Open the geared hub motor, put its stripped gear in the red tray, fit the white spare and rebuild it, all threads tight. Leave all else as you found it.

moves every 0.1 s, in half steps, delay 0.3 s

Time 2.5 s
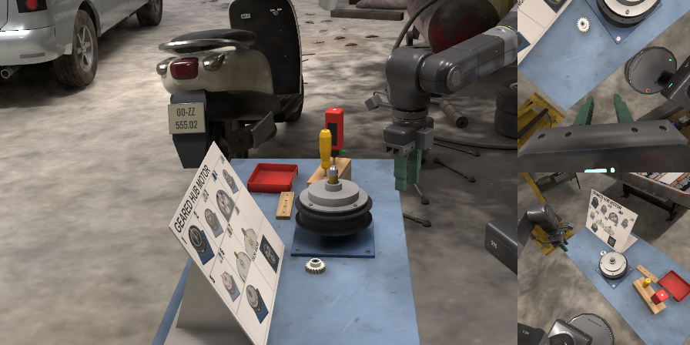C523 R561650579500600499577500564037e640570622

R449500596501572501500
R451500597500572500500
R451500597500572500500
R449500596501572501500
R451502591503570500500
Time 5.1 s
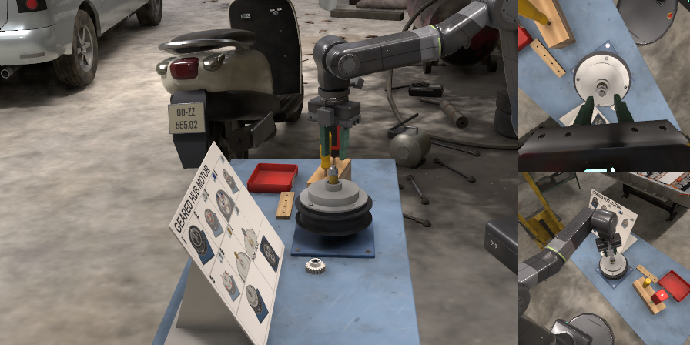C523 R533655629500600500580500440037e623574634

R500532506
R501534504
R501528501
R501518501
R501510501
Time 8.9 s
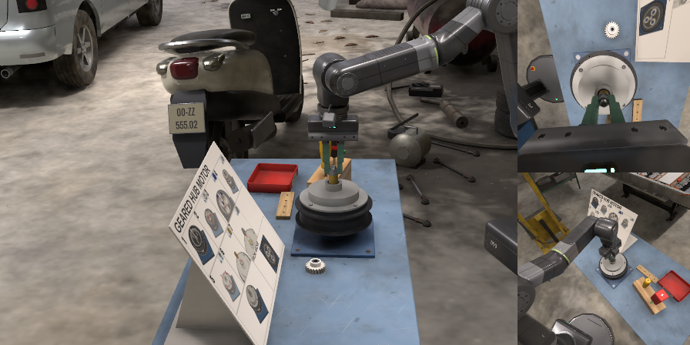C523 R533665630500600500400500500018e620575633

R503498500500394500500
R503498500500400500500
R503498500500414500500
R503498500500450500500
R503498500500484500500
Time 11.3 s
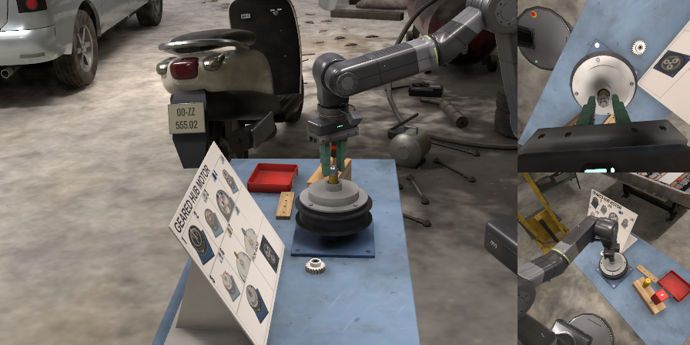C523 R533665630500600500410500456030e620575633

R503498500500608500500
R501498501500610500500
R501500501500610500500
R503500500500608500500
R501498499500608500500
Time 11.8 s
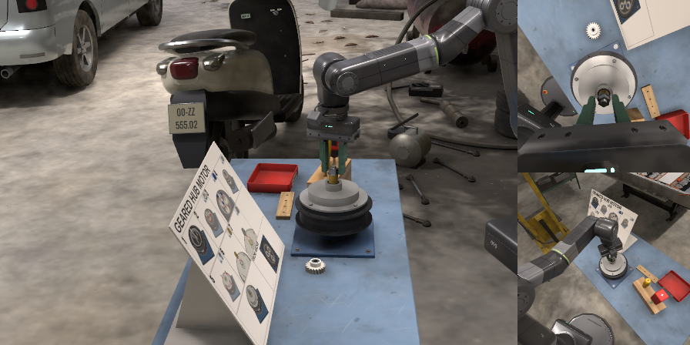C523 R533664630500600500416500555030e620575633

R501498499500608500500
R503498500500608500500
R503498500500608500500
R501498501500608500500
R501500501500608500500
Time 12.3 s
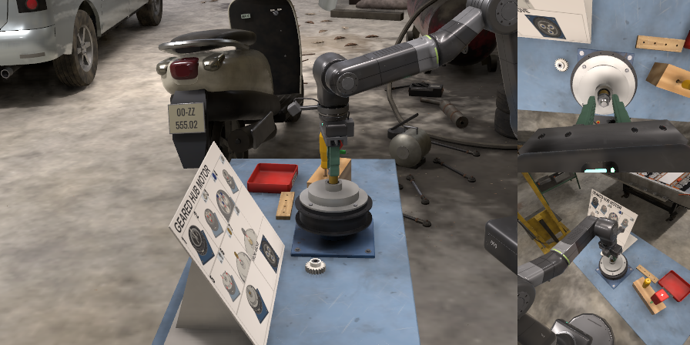C523 R533664630500600500505500600030e620575633

R503500500500608500500
R503498500499608501500
R503498500499608501500
R501498501500608500500
R500498500500608500500
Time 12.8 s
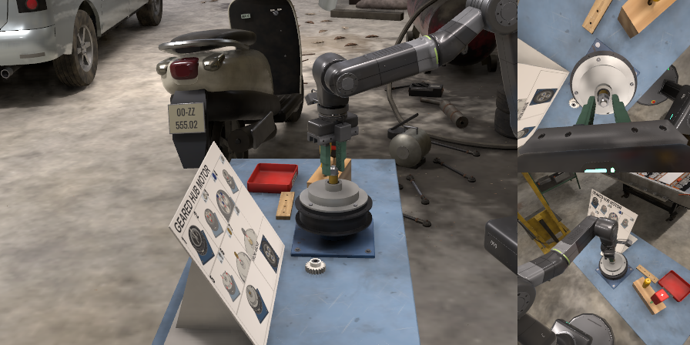C523 R533664630500600500588500547030e620575633

R501498499500600500500
R503498500500584500500
R503498500500550500500
hold
R503500500500502500500
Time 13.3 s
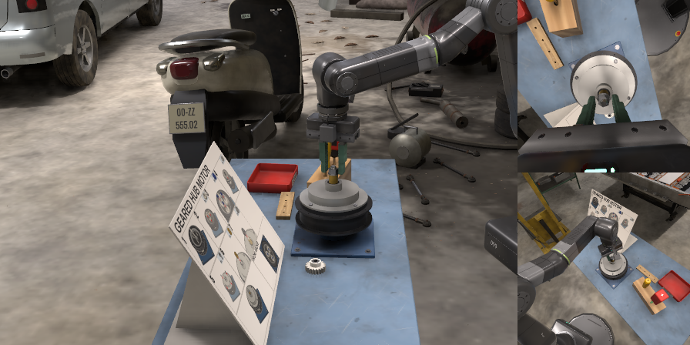C523 R533664630500600500588500452030e620575633

R501500501500500500470
hold
hold
hold
hold
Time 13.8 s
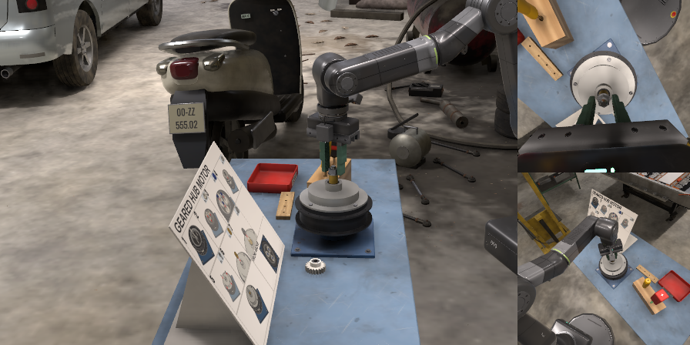C523 R533664630500600500580500440026e620575633

R503498500
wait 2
R503498500501464501500
R503498500501424501500
R503498500500404500500
R503498500500396500500
R503498500500392500500
R503498500500392500500
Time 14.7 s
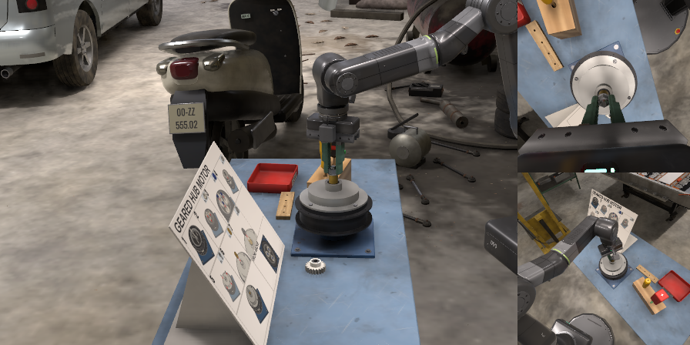C523 R533664630500600500593500464018e620575633

R503498500500392500500
R503498500500392500500
R503498500500392500500
R503498500500392500500
R503498500500392500500
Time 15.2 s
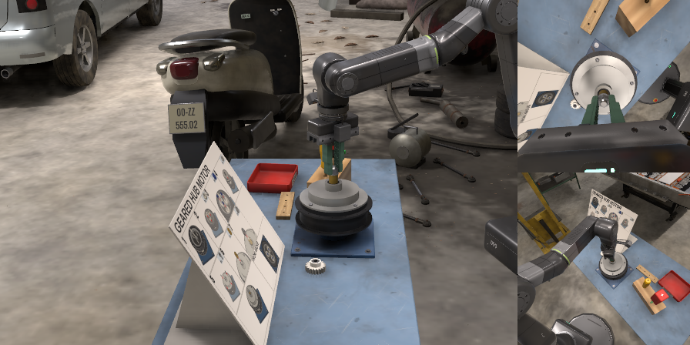C523 R533664630500600500573500569018e620575633

R503498500500392500500
R503498500500392500500
R503498500500390500500
R503498500500390500500
R503498500500392500500
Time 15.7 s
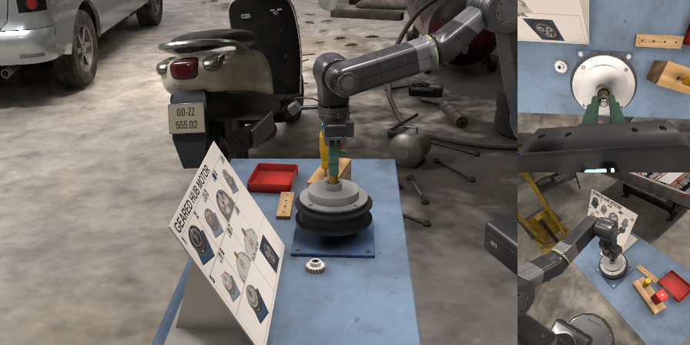C523 R533664630500600500488500599018e620575633

R503498500500392500500
R503498500500392500500
R503498500500392500500
R503498500500392500500
R503498500500392500500
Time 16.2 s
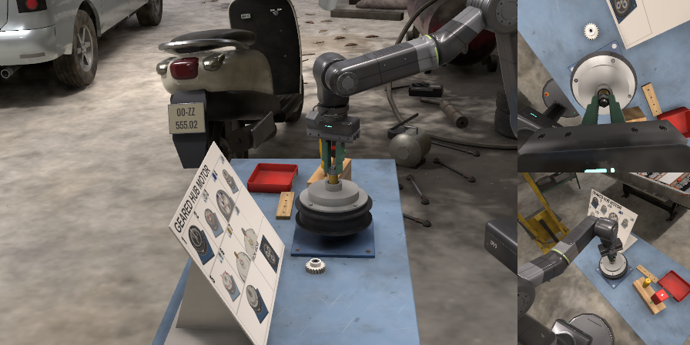C523 R533664630500600500408500540018e620575633

R503498500500390500500
R503498500500390500500
R503498500500394500500
R503498500500402500500
R503498500500414500512
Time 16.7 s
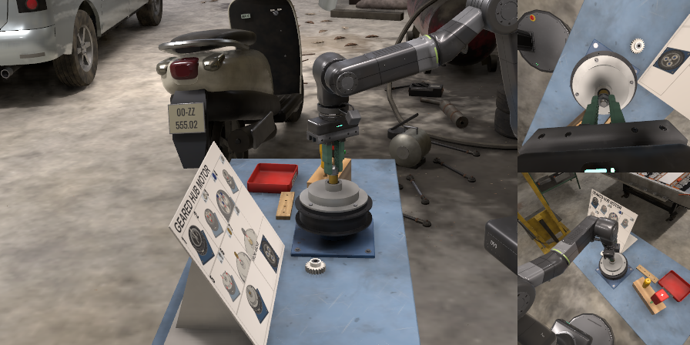C523 R533664630500600500419500441018e620575633

R503498500500448500500
hold
hold
hold
hold
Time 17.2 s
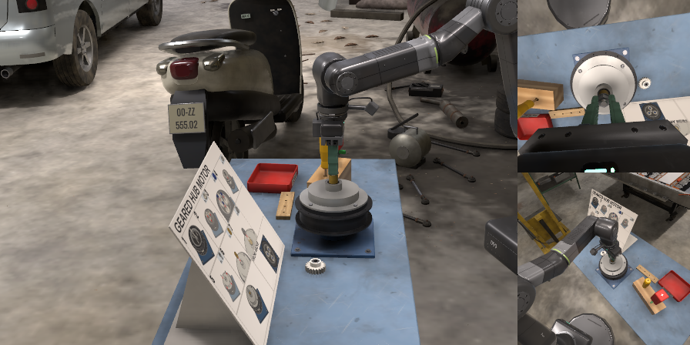C523 R533664630500600500487500401025e620575633

R501498501500536500500
R501498501500576500500
R503498500500596500500
R501498499500604500500
R501498499501608501500
R501500501500608500500
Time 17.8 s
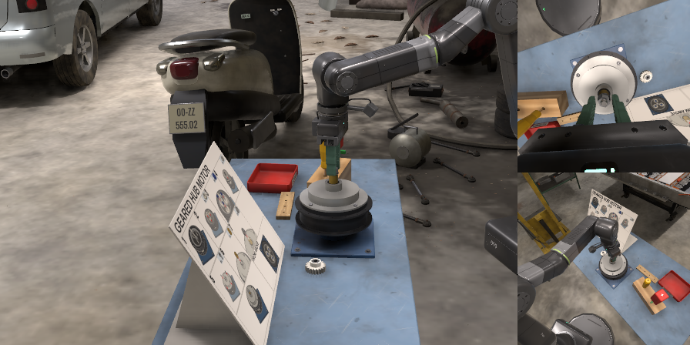C523 R533664630500600500452500412030e620575633

R503498500500608500500
R501498501500608500500
R503498500500608500500
R503498500500608500500
R503498500500608500500
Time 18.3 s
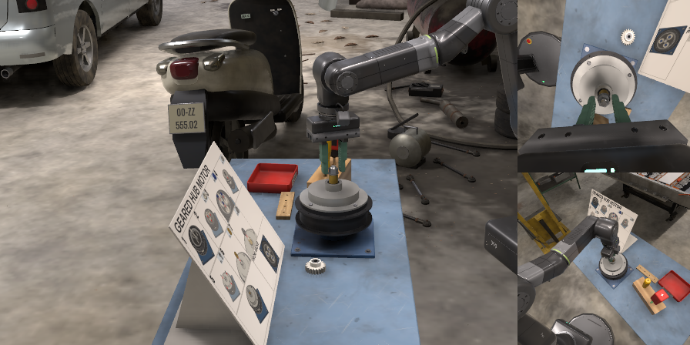C523 R533664630500600500401500486030e620575633

R501500501500608500500
R501500501500608500500
R501498499500608500500
R501498499500608500500
R503498500500610500500
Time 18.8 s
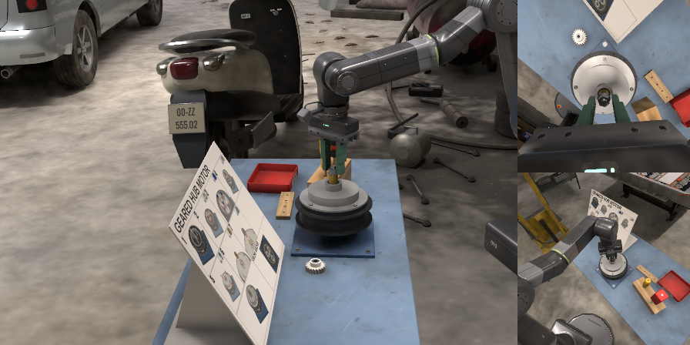C523 R533664630500600500437500578030e620575633

R501498501500610500500
R501498501500608500500
R503500500500608500500
R503500500499608501500
R503498500499608501500
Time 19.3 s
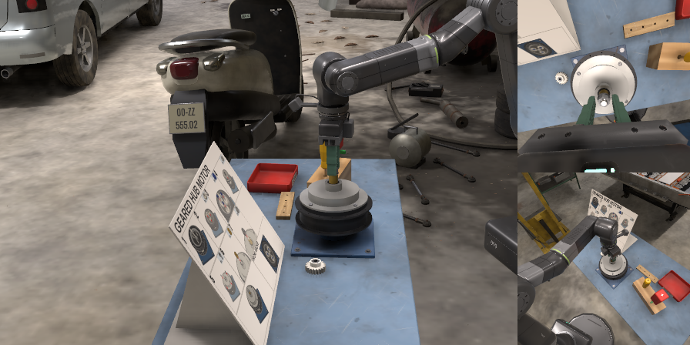C523 R533664630500600500545500589030e620575633

R503498500500608500500
R503498500500608500500
R501498501500606500500
R501498501500600500500
R501500499500586500500
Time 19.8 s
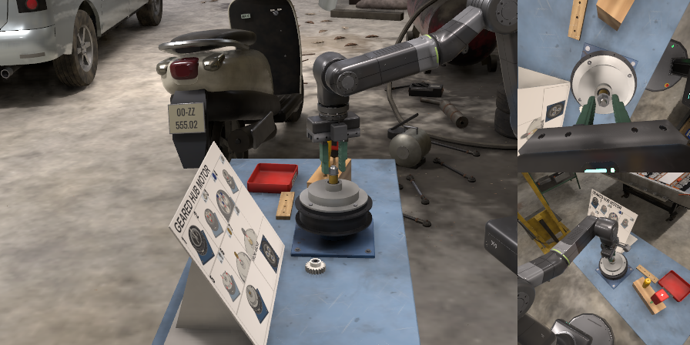C523 R533664630500600500599500517030e620575633

R501500499500550500500
R503498500500516500500
hold
R503498500500500500470
hold
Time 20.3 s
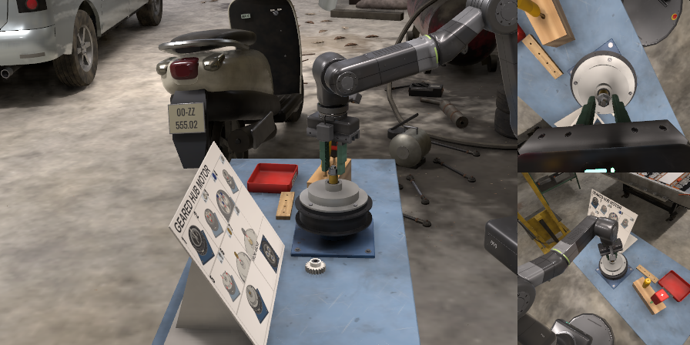C523 R533664630500600500580500440030e620575633

hold
hold
hold
hold
hold
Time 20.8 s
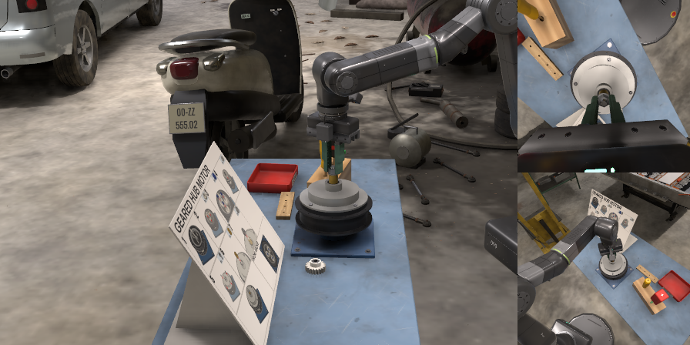C523 R533664630500600500580500439018e620575633

hold
R503498500500462500500
R503498500500424500500
R503498500500406500500
R503498500500396500500
R503498500500392500500
R503498500499392501500
R503498500500392500500
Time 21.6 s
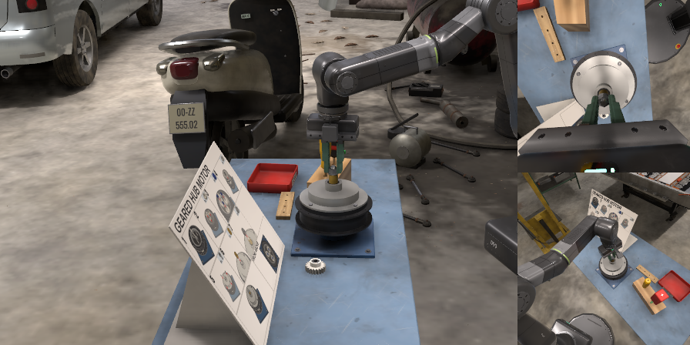C523 R533664630500600500598500482018e620575633

R501498501500392500500
R501498501500392500500
R503498500500392500500
R503498500500390500500
R503498500500390500500
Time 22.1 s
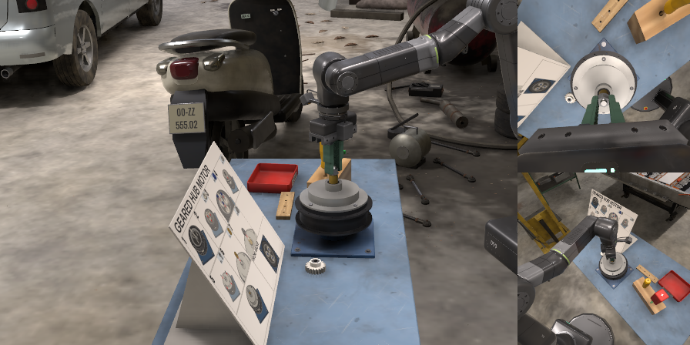C523 R533664630500600500565500576018e620575633

R503498500500392500500
R503498500500392500500
R503498500500392500500
R503498500500392500500
R503498500500392500500
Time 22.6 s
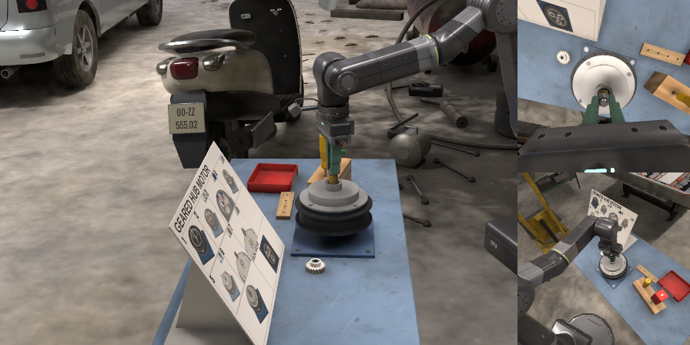C523 R533664630500600500458500591018e621575633

R503498500500392500500
R503498500500392500500
R503498500500390500500
R503498500500390500500
R503498500500392500500
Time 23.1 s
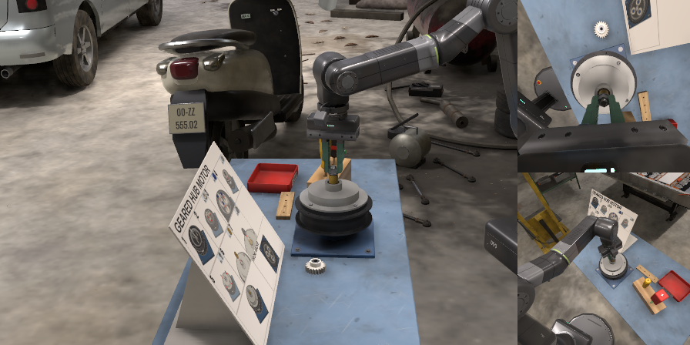C523 R533664630500600500401500510018e621575633

R503498500500392500500
R503498500500394500500
R503498500500400500500
R503498500500414500512
R503498500500450500500
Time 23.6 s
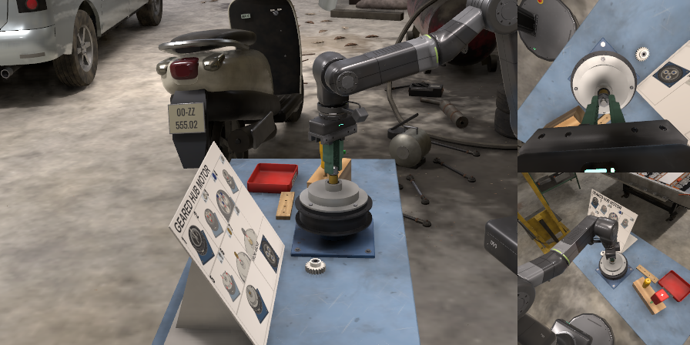C523 R533664630500600500433500426018e620575633

R503498500500484500500
hold
hold
hold
hold
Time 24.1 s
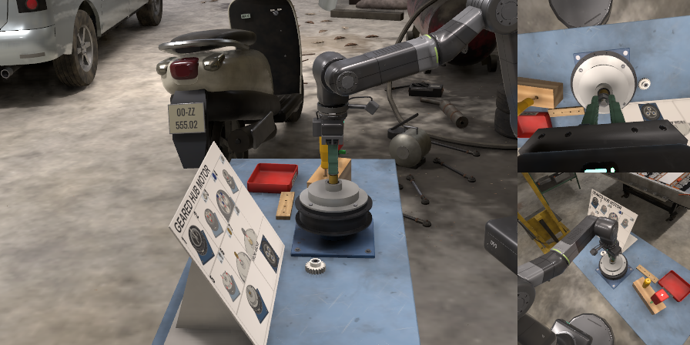C523 R533664630500600500488500401028e620575633

hold
R501498501500536500500
R501498501500574500500
R503500500500596500500
R503500500500604500500
R501498499500608500500
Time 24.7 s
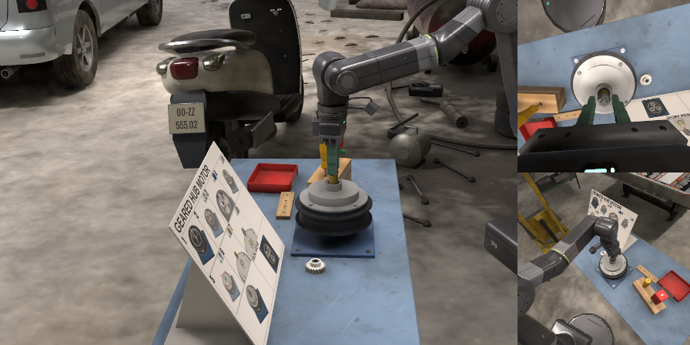C523 R533664630500600500469500405030e620575633

R501498499500608500500
R503498500500608500500
R501498501500608500500
R501498501500608500500
R503500500500608500500
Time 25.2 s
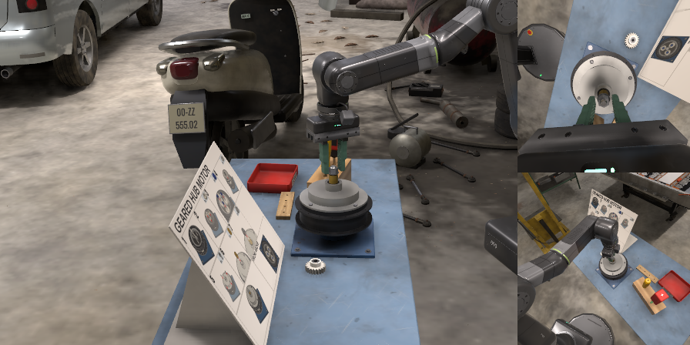C523 R533664630500600500401500485030e620575633

R503498500500608500500
R503498500500608500500
R501498501500610500500
R503498500500610500500
R503500500500608500500
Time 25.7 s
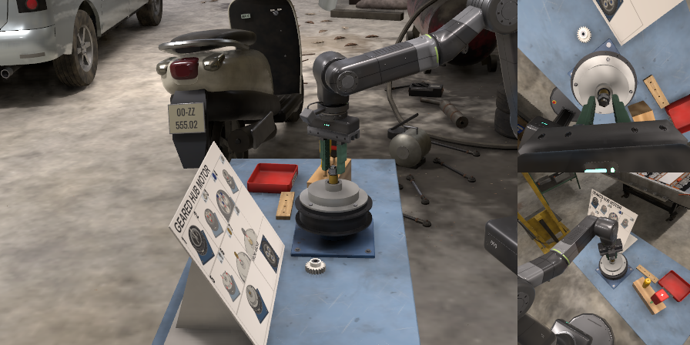C523 R533664630500600500429500571030e621575633

R501500499500608500500
R500498500500608500500
R501498501500608500500
R503498500500608500500
R503498500500608500500
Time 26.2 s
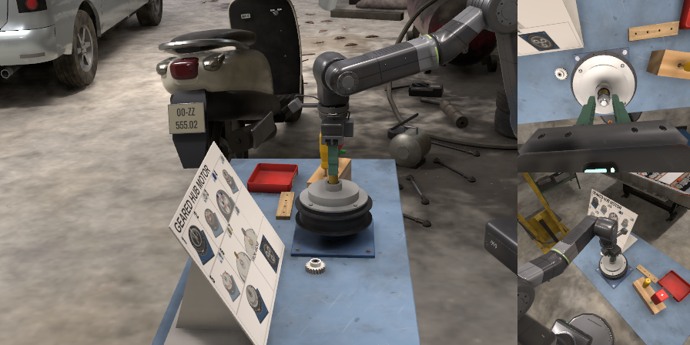C523 R533664630500600500535500594030e620575633

R503498500500608500500
R501500501499608501500
R501500501499608501500
R503498500500608500500
R503498500500600500500
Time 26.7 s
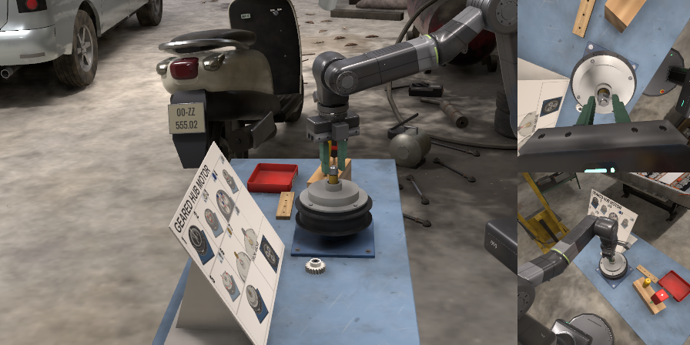C523 R533664630500600500596500527030e620575633

R503498500500584500500
R503498500500550500500
hold
R500498500500502500500
R501498501500500500470
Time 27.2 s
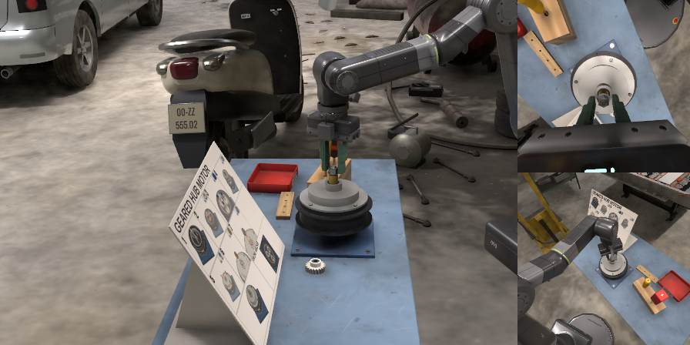C523 R533664630500600500582500442030e620575633

R503500500
hold
hold
hold
hold
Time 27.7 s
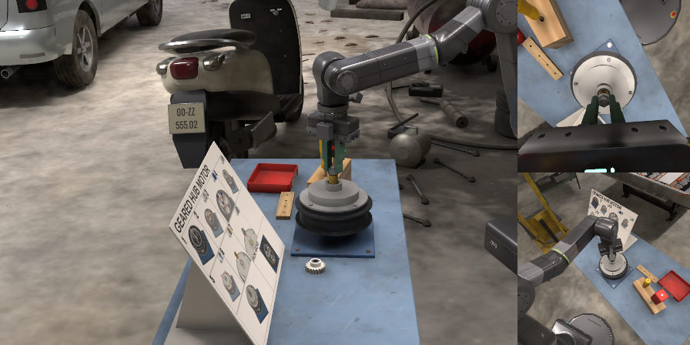C523 R533664630500600500580500440019e620575633

R503498500500464500500
R503498500500424500500
R503498500500404500500
R503498500500396500500
R503498500500392500500
R503498500500392500500
R503498500500392500500
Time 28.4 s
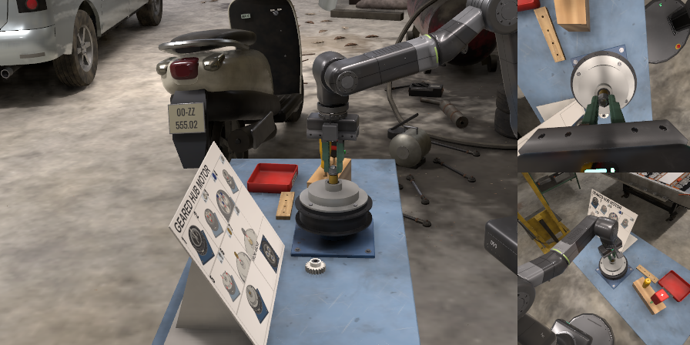C523 R533664630500600500600500493018e620575633

R503498500500392500500
R503498500500392500500
R503498500500392500500
R503498500500392500500
R503498500500392500500
